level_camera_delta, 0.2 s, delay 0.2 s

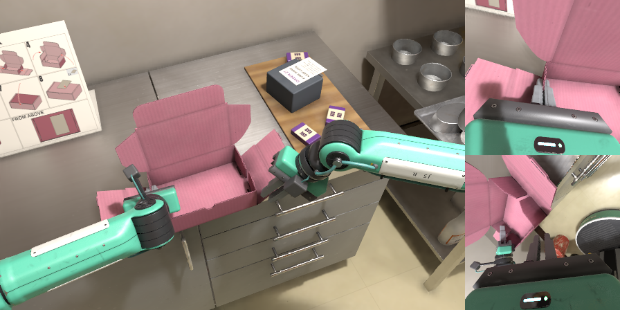R 51 696 476, -57 82 8, 77 56 -30, 10. L -221 751 528, -22 60 77, 96 -2 29, 2. Base. Camera 786, -3 76 64, 100 4 0

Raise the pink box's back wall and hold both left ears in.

R577547530522443517490 L500511501502500501498 B500500500
